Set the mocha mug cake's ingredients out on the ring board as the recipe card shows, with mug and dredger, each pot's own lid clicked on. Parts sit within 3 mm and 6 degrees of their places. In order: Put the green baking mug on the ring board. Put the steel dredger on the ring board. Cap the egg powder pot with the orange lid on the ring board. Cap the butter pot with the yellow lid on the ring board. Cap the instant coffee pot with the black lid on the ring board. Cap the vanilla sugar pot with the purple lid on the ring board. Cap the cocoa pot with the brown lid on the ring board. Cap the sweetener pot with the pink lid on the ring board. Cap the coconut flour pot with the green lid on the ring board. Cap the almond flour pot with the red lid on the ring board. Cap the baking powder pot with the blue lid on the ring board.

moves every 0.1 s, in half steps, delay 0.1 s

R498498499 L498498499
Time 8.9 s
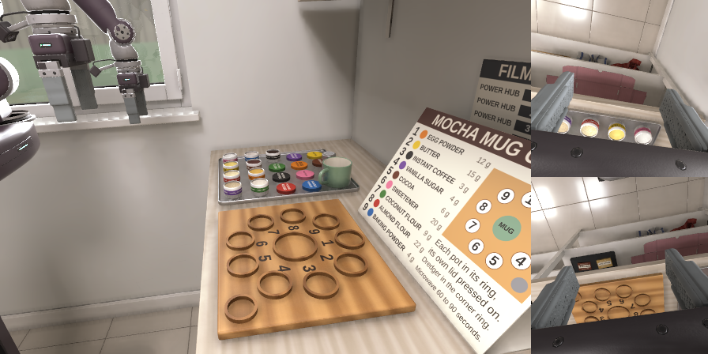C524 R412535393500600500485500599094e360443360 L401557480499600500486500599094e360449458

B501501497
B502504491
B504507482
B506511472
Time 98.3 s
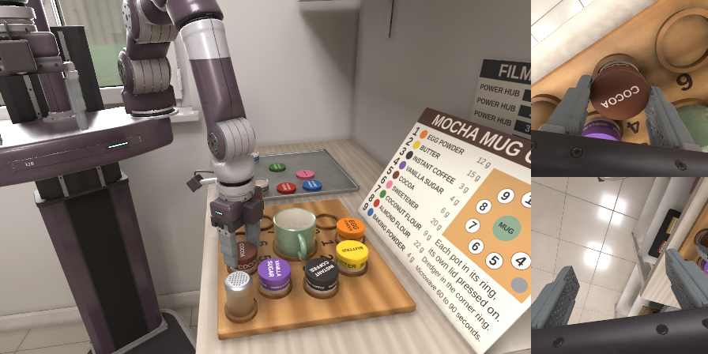C524 R417535358500600500579500561094e362445388 L482601373500600501558499582058e463482398

hold
L499498502
hold
hold
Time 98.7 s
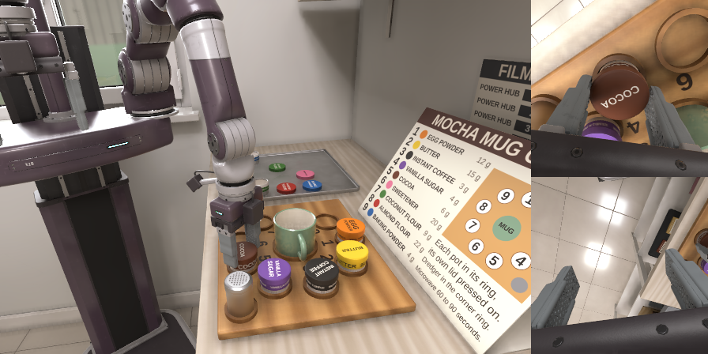C524 R417535358500600500579500561094e362445388 L482601373500600501558499582058e463482398

hold
L497498501500500500510
hold
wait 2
L499488502
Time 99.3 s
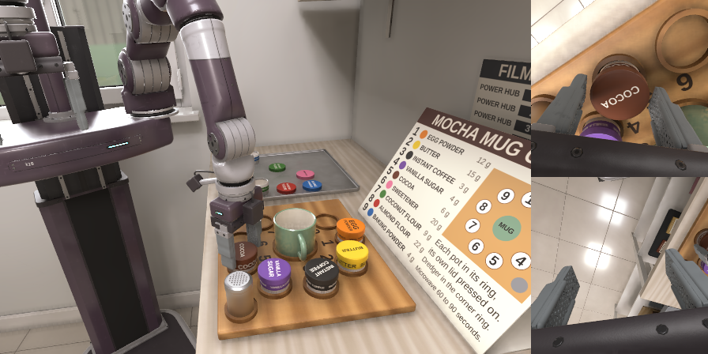C524 R417535358500600500579500561094e362445388 L482601373500600501557499582068e463482398

L501460503
L506444519
L518454557
L531474588
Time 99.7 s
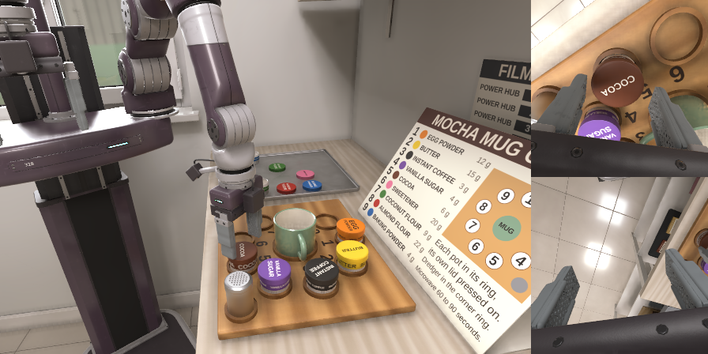C524 R417535358500600500579500561094e362445388 L484593376500600500558500582068e463474405

L538490601500500500500
L541498604500498500500
L540500606500496500500
L538498605503496499500
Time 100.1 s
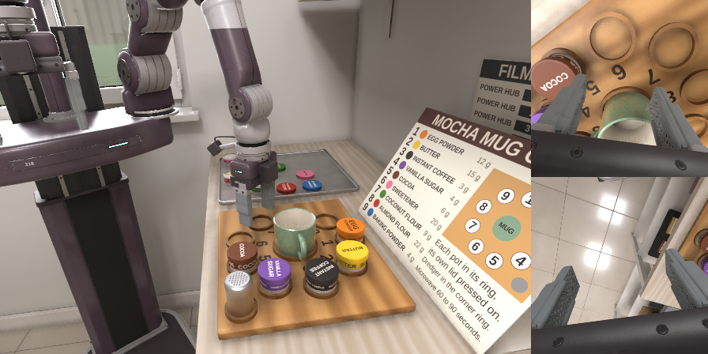C524 R417535358500600500579500561094e362445388 L492591398500600499557501582068e470471418

L538498605503494499500
L538500605501492498500
L538500605501492498500
L538498605503494499500
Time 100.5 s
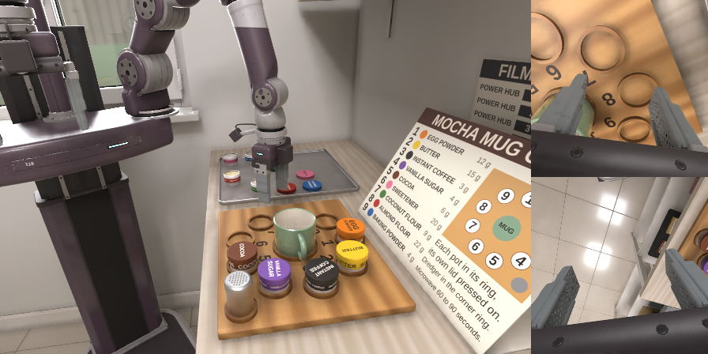C524 R417535358500600500579500561094e362445388 L501591420500600499553501585068e477470433

L540498606503494499500
L540498606503494499500
L538498605503494499500
L538500605
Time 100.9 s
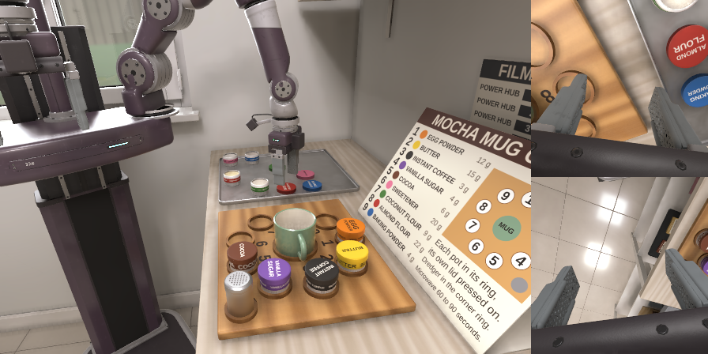C524 R417535359500600500579500561094e362445388 L510591443499600499549501587068e482471449

L538500605503498499500
L538498605
L538498605
L538502605501502498500
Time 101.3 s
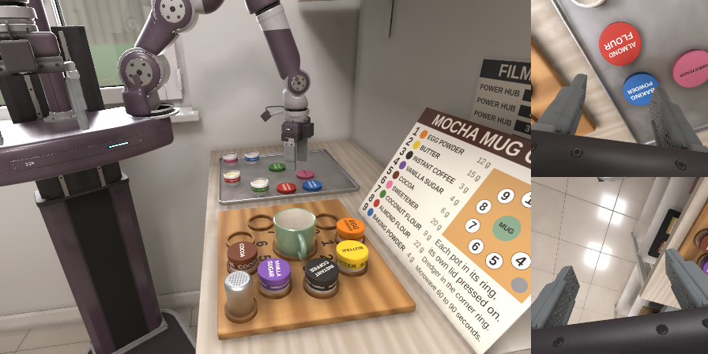C524 R417535359500600500579500561094e362445388 L519591466499600499548501588068e484475463

L537508602501504498500
L530522585503504499500
L518540548
L505544516
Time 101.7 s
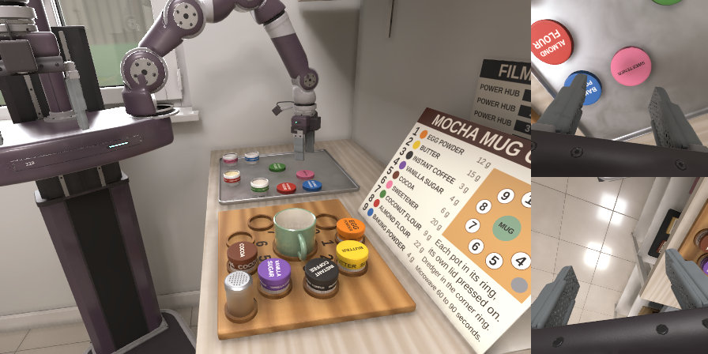C524 R417535359500600500579500561094e362445388 L526594485499600499550501587068e488483474

L499524502
hold
hold
hold
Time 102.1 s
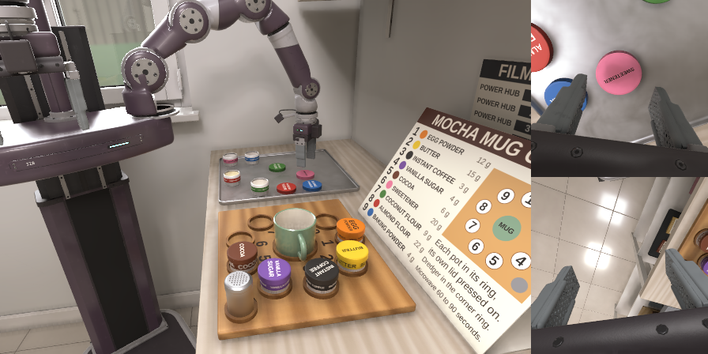C524 R417535358500600500579500561094e362445388 L526599486500600500550500587068e489485474

hold
L498526499
L496552498
L496556500501502498500
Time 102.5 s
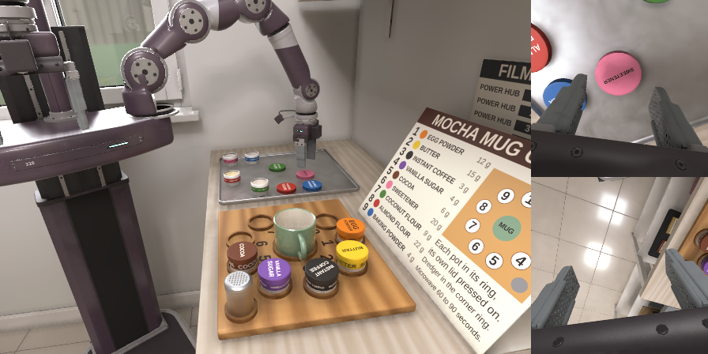C524 R417535359500600500579500561094e362445388 L526603486499600500550500587068e491490475

L497546501
L496526498
L496506498
hold
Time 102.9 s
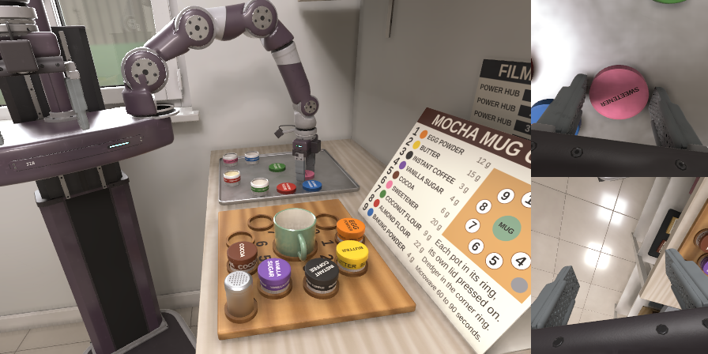C524 R417535359500600500579500561094e362445388 L526612486500600500551500586068e493495475

L498500499500500500460
L498500499500500500460
L499500502500500500460
L497500501500500500490
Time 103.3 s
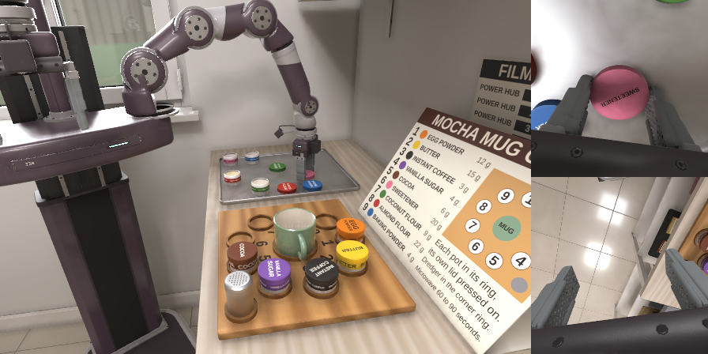C524 R417535359500600500579500561094e362445388 L526612486500600500551500586058e493495475

L497500501501500498490
L497500501500500500490
hold
hold
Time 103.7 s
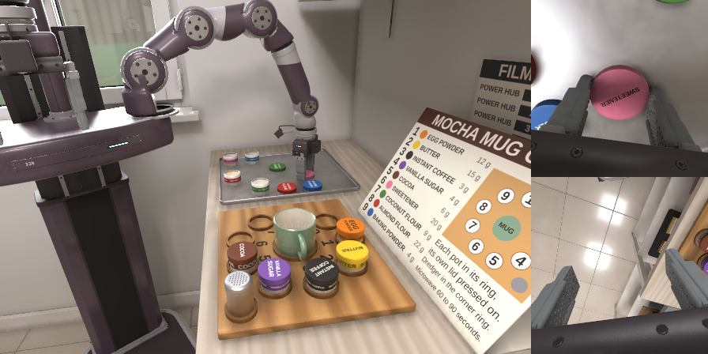C524 R417535359500600500579500561094e362445388 L526612486500600500551500586058e493495475

hold
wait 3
L489474503
L479448510501502498500
L455440522501504498500
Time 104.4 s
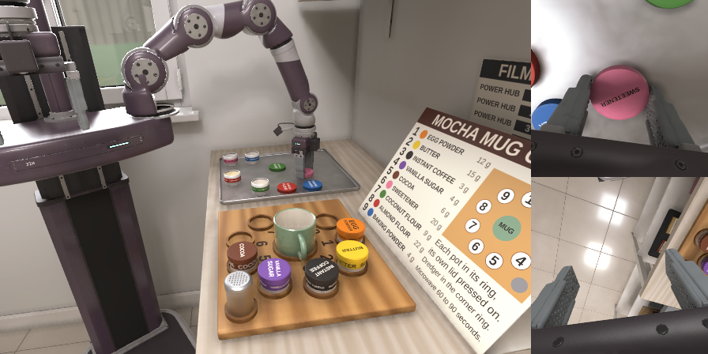C524 R418535359500600500579500561094e362445388 L524606487501600500551499586058e490490476

L429446533500506500500
L415460539499506502500
L410474544499506502500
L406486546
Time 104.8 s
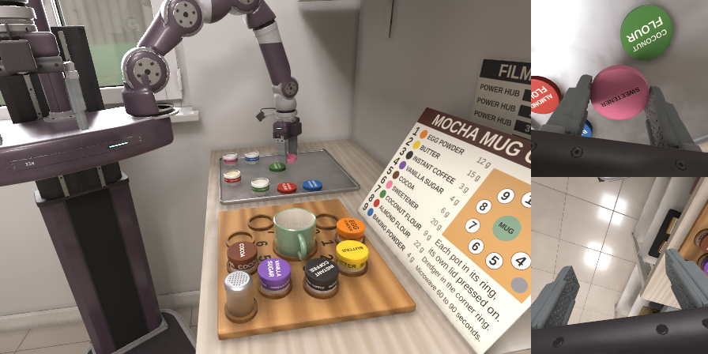C524 R417535359500600500579500561094e362445388 L507598495501600499555500583058e480478482

L406492546
L405496545
L403498544
Re500502500 L405498545502496501500e455488549
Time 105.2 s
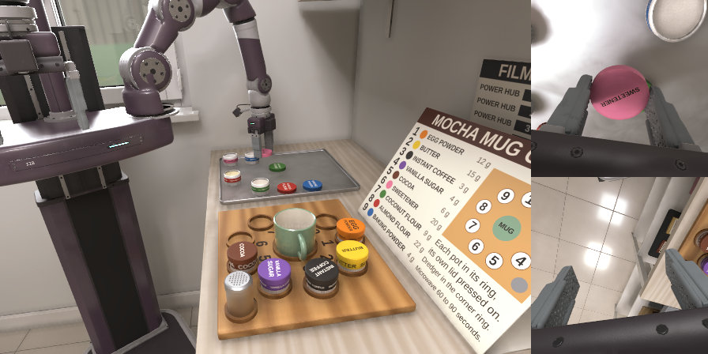C524 R417535359500600500579500561094e362445388 L487597505501600499555500583058e469474492

L405498545502494501500
L405500545501494503500
L408500543501492503500
L424500535502492501500
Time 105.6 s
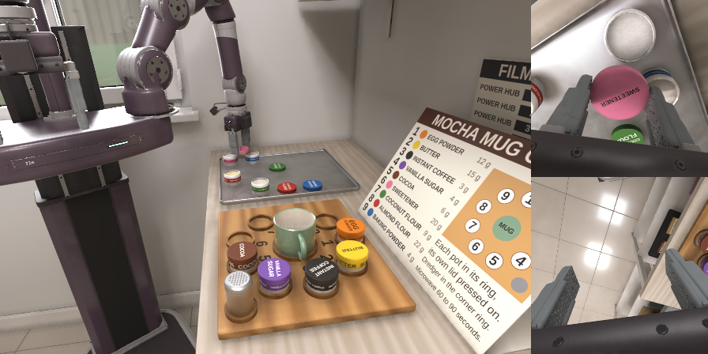C524 R417535359500600500579500561094e363445388 L467597515501600499551500586058e457473502

L444498525502494501500
L469498513
hold
hold
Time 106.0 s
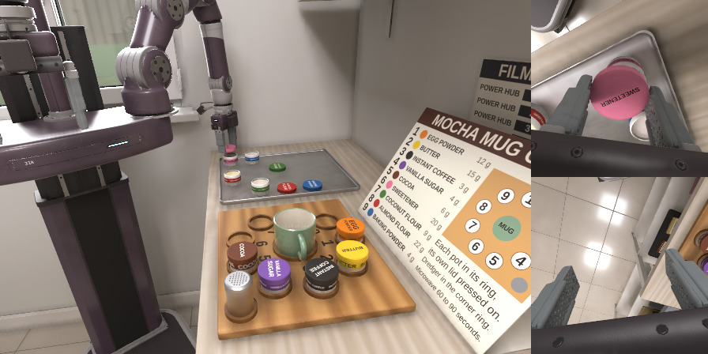C524 R417535359500600500579500561094e363445388 L460597519501600500549500587058e451473505

hold
hold
hold
hold
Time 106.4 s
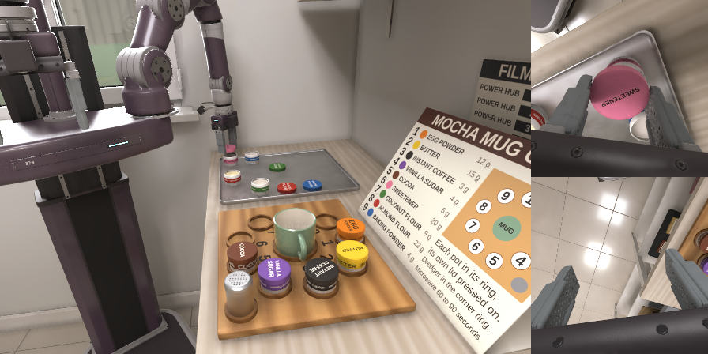C524 R417535359500600500579500561094e362445388 L460597519500600500549500587058e451473505

hold
hold
L504516502
L509534505
L507534504
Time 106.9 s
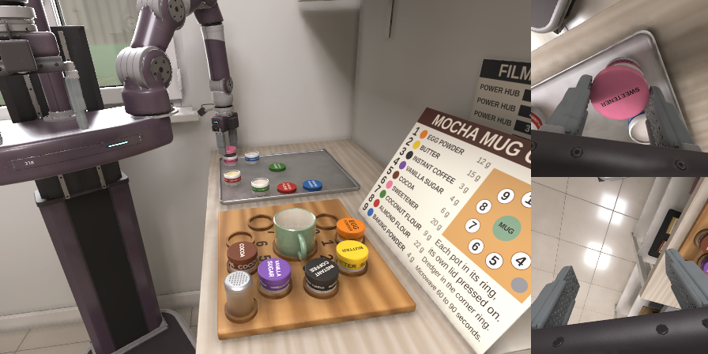C524 R417535359500600500579500561094e362445388 L461601519500600500549500587058e453476507

L502524501
L498520499
L496518498
L496518498
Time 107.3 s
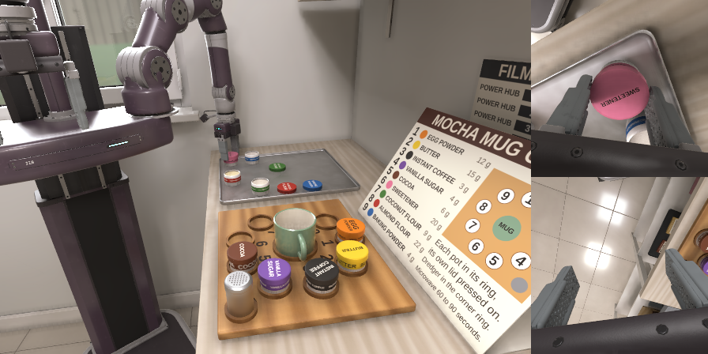C524 R417535358500600500579500561094e363445388 L461605520501600500549500587058e454480508

hold
hold
L499492493499490502500
L499470488499480502500
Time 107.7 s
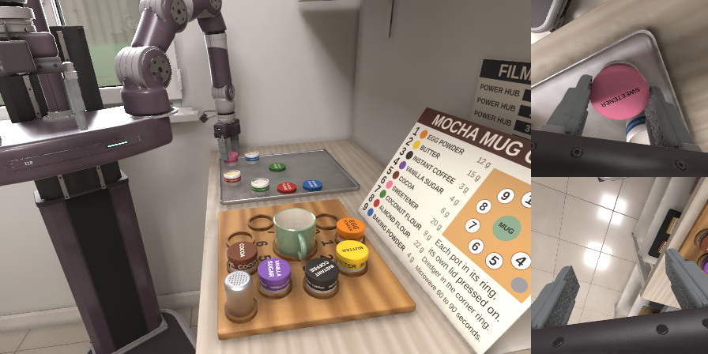C524 R417535359500600500579500561094e363445387 L461604519501600500546500589058e454479508

L500460487500474500500
L500468482498468499500
L499478479498464499500
L501482480500464500500
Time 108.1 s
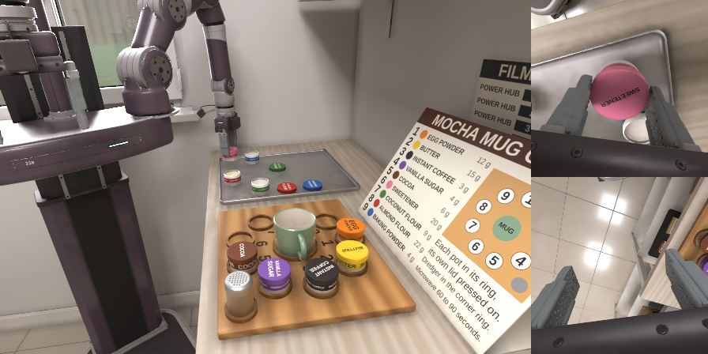C524 R417535359500600500579500561094e362445388 L461598516501600500524500597058e453473504

L502486483500464500500
L502490483500464500500
L503490481500464500500
L501490480500464500500
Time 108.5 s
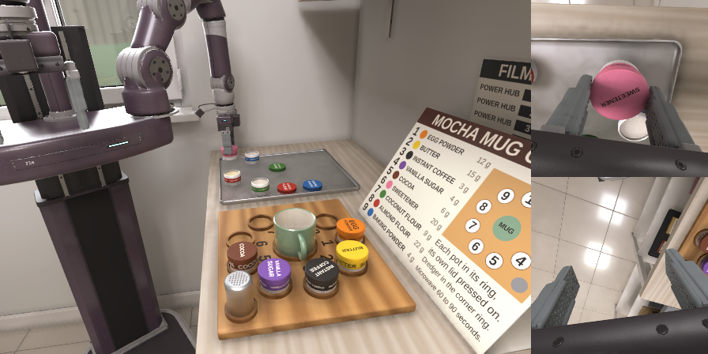C524 R417535359500600500579500561094e362445388 L462596512501600500496500600058e455470501

L501490480500464500500
L502492483500464500500
L502494483500464500500
L501494480500464500500
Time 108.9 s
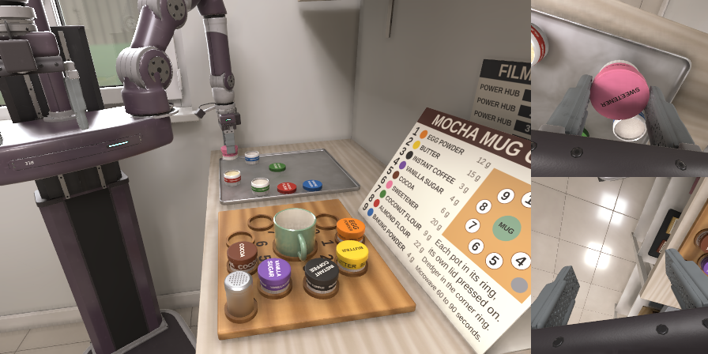C524 R417535359500600500579500561094e362445388 L463594508501600500468500595058e456469500

L503492481500464500500
L502492483500466500500
L500494482500466500500
L501496480500464500500
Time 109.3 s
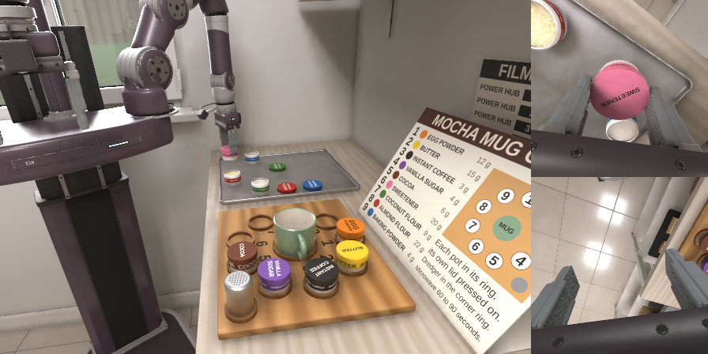C524 R417535359500600500579500561094e362445388 L463593505500600501444500583058e458467497

L501496480500464500500
L503494477498468499500
L506492454498490499500e504496462
L509492426500514500500e517494446
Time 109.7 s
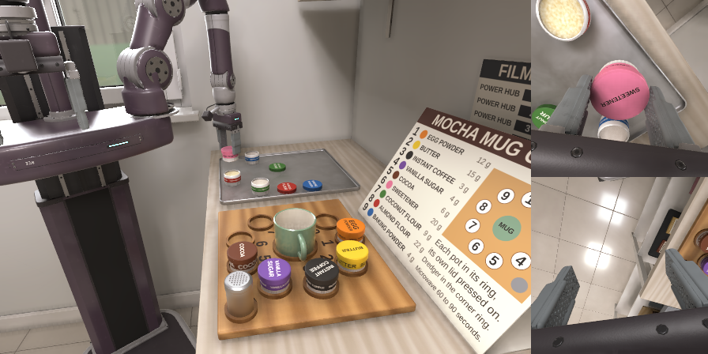C524 R417535359500600500579500561094e363445388 L464593498500600500429500570058e459467491

L512494416500528500500e522494439
L514494417498534499500e522496439
L511494422498536499500
L510496429498538499500
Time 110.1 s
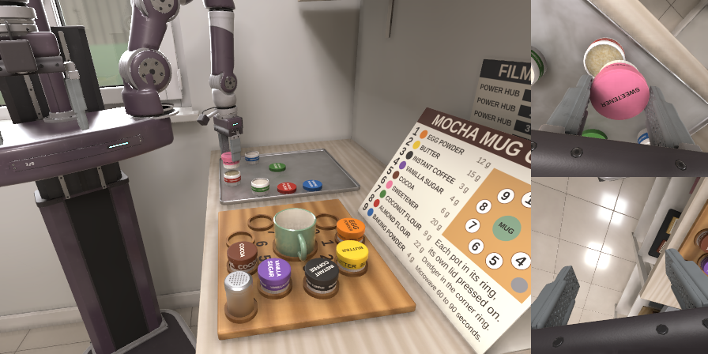C524 R417535359500600500579500561094e363445388 L467592480500600501447499585058e464466478

L508498432498538499500
L507498434498538499500
L507498434498538499500
L508498437498538499500
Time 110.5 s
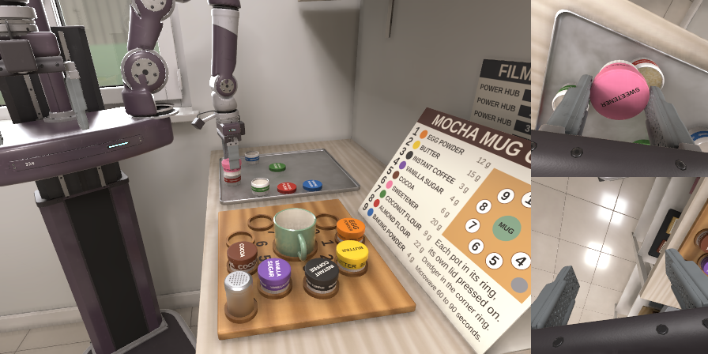C524 R417535359500600500579500561094e363445388 L469592466500600501472499596058e469466465

L507498438498538499500
L507498438498538499500
L507498438498538499500
L508498437500538500500
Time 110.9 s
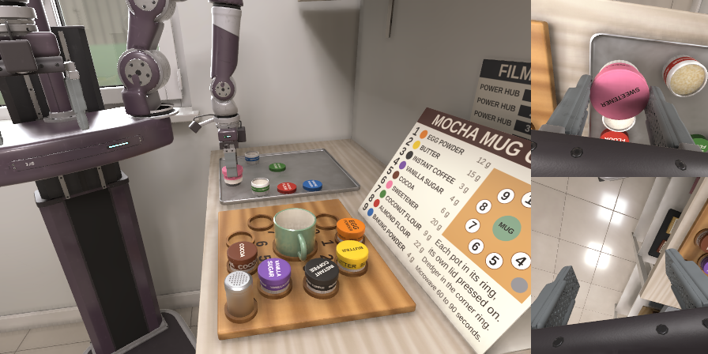C524 R417535359500600500579500561094e363445388 L471592452501600500500500600058e471466452

L509498435500538500500
L510498433497538501500
L509498430497538501500
L509498426498538499500
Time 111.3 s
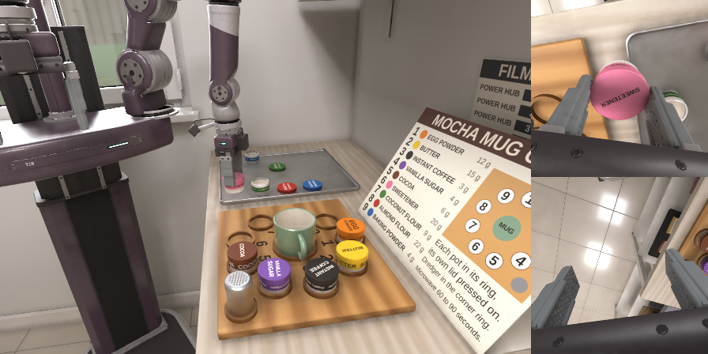C524 R417535359500600500579500561094e363445388 L473592437500600500528500596058e469466438

L510498420498538499500e479504444
L513498414498536499500e469508450
L515498406500532500500e477510445
L513500396500526500500e482514439
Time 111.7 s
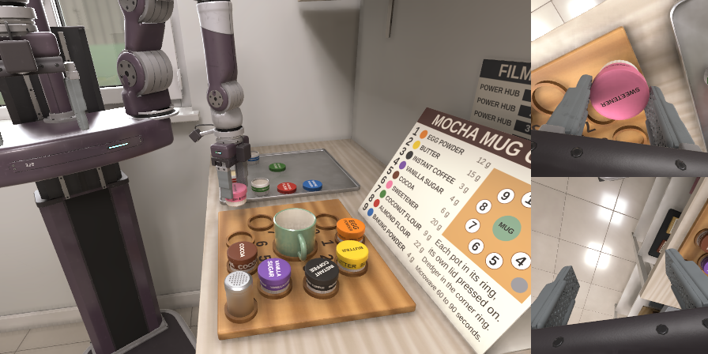C524 R417535359500600500579500561094e363445388 L476592419501600500552499586058e464467426

L513504392498508499500
L513508396497490501500
L509514417497484501500
L507518443498488499500
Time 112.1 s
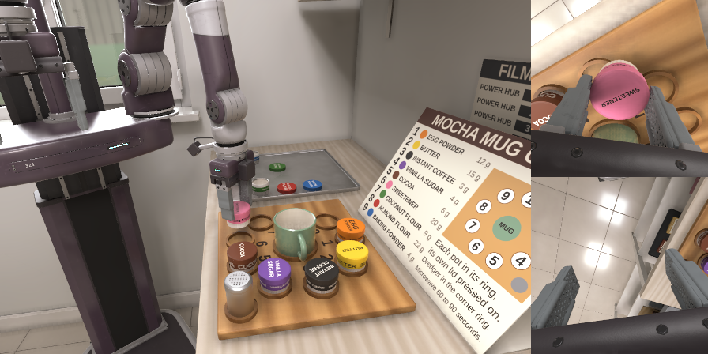C524 R417535358500600500579500561094e362445388 L479594397500600501550499587058e462472414

L504512471498492499500
hold
hold
hold
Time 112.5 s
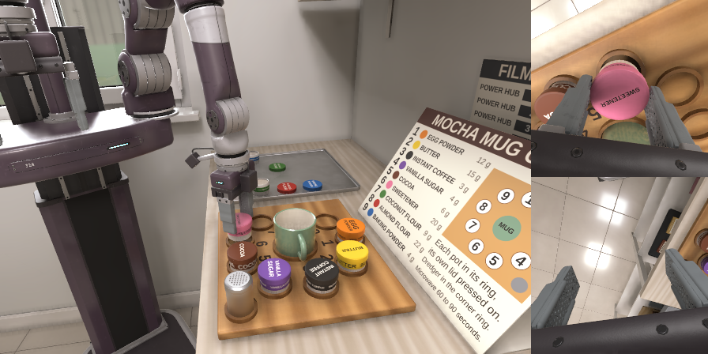C524 R417535358500600500579500561094e362445388 L479596394501600500546500589058e462474411

hold
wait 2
L499498502
hold
hold
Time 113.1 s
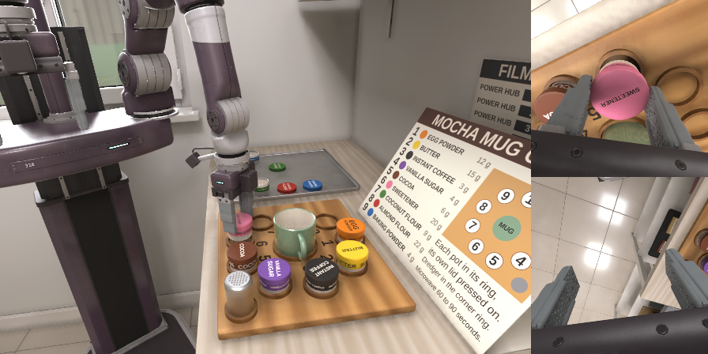C524 R417535358500600500579500561094e362445388 L479596394501600500547500589058e462474411

L499512502
L498524504
L496524503
L497516501
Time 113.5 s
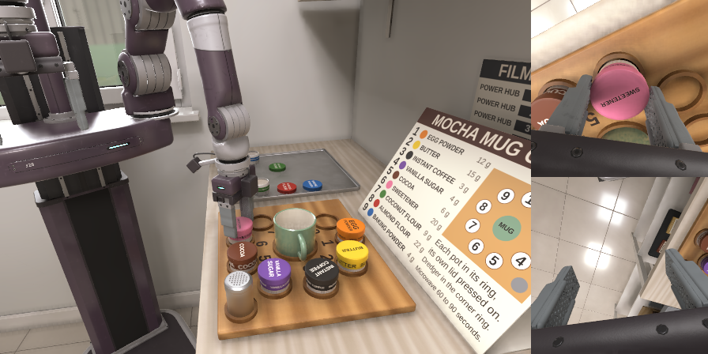C524 R417535358500600500579500561094e362445388 L479600394501600500547500589058e464478410

L497508501
hold
hold
hold
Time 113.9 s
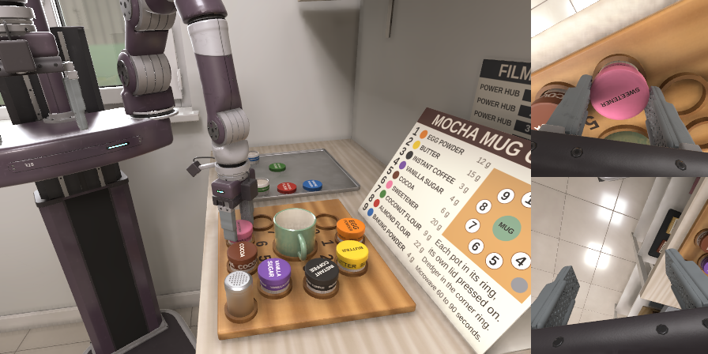C524 R417535358500600500579500561094e363445388 L479601394501600500547499589058e464478409

L499498502500500500500
hold
hold
hold
L499500502500500500510
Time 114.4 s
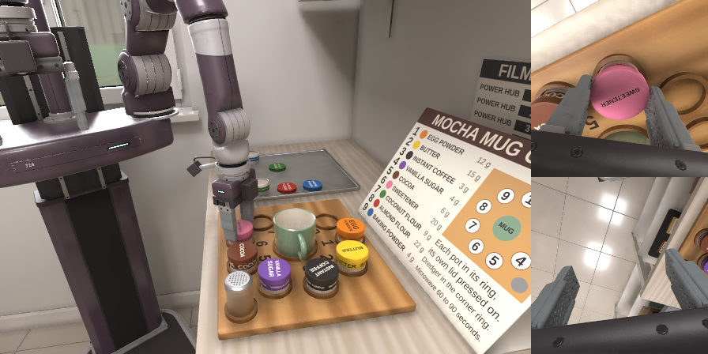C524 R417535358500600500579500561094e362445388 L479601394501600500546499589058e464478409

hold
hold
hold
L497486501
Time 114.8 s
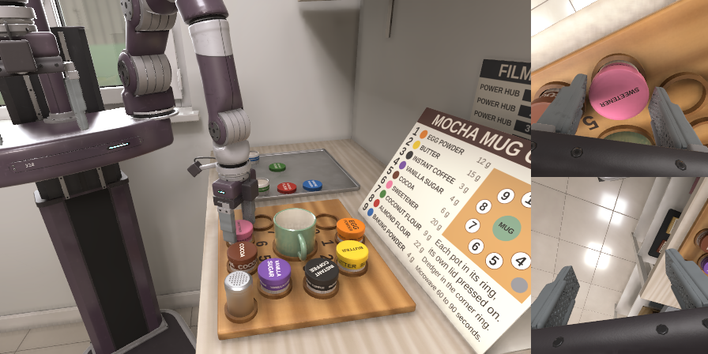C524 R417535358500600500579500561094e362445388 L480601394501600500546499589068e464478409

L497462501498500499500
L501448516
L509454552500502500500
L517472581
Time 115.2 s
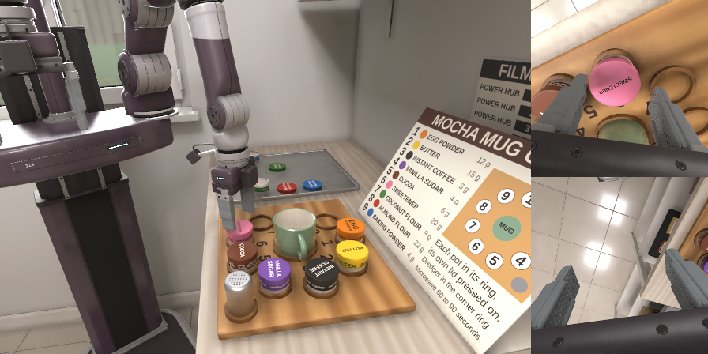C524 R417535358500600500579500561094e362445388 L480592399501600500547500588068e462470416

L520488596
L521496603
L520500605502498501500
L520500605503496499500
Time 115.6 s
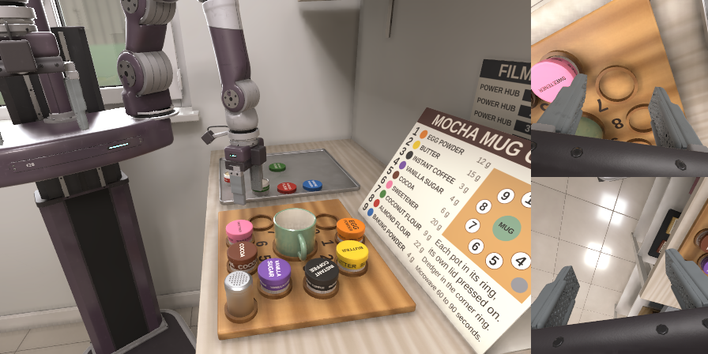C524 R417535358500600500579500561094e363445388 L485591420500600499547501588068e467468430

L520498605503494499500
L520498605503492499500
L520498605503492499500
L520500605502494501500
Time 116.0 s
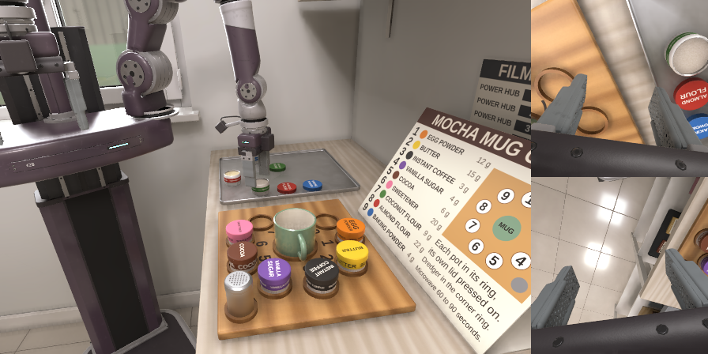C524 R417535359500600500579500561094e362445388 L490591443500600499542501591068e472467446

L521500603502494501500
L520500605503494499500
L520500605
L520498605
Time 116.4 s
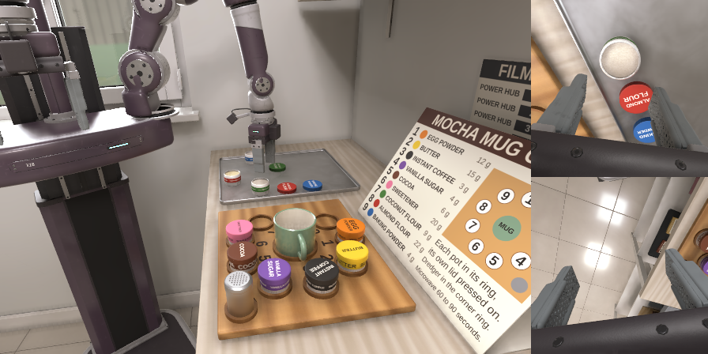C524 R417535359500600500579500561094e363445388 L495591465500600499539501592068e473468462

L518498604
L520500605503504499500
L521500603503506499500
L519502602503508499500
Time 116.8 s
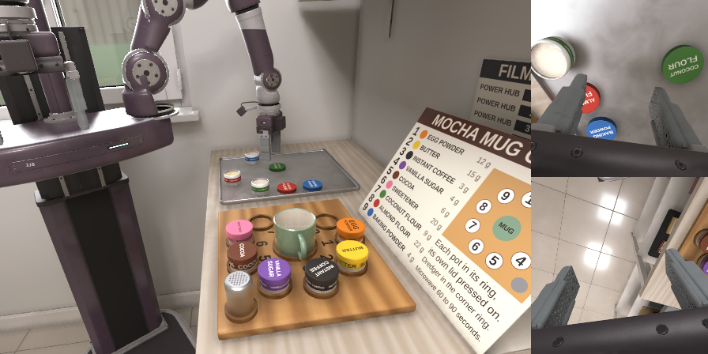C524 R417535359500600500579500561094e362445388 L500591487500600499541501591068e473471476

L518510600503510499500
L515524580503508499500
L507540544502504501500
L502540514
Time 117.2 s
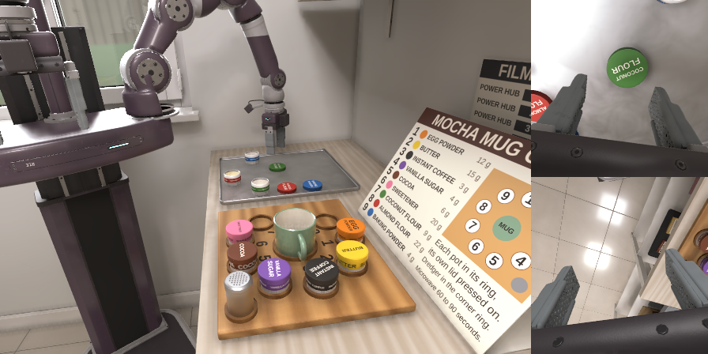C524 R417535359500600500579500561094e362445388 L503596504500600499546501589068e475479486

L499522502
hold
hold
hold
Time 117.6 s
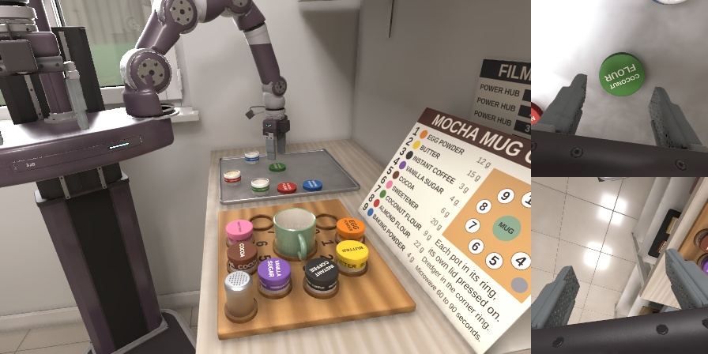C524 R417535359500600500579500561094e362445388 L503599504500600500546500589068e476481487

L501526503
L503552504
L501556503
L500548500
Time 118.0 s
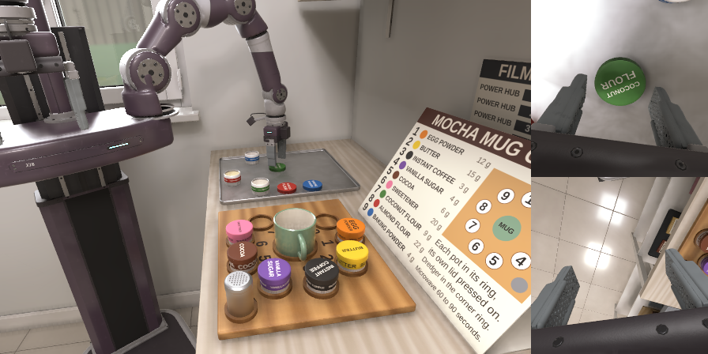C524 R417535359500600500579500561094e362445388 L504608505499600499546501589068e479488489

L496526498
L496506498
L498500499501500498500
L498500499501500498460
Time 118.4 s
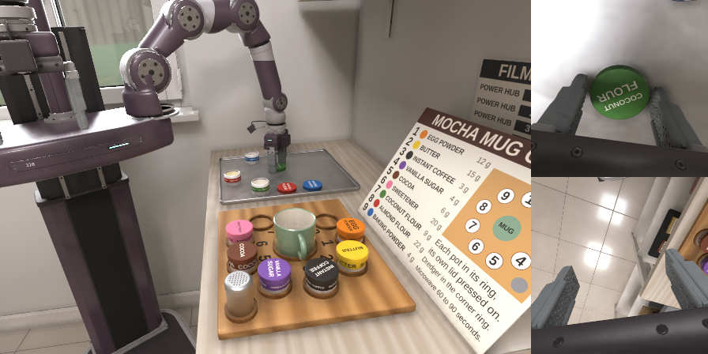C524 R417535359500600500579500561094e362445388 L504612505500600500546500589068e480491490

L498500499500500500460
L498500499500500500460
L500500500500500500490
L500500500500500500490
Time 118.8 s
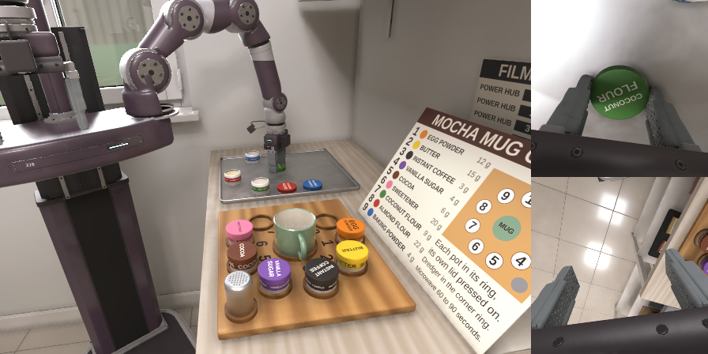C524 R417535359500600500579500561094e362445388 L504612505500600500546500589058e481491490

L498500499501500498490
hold
hold
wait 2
L496476494
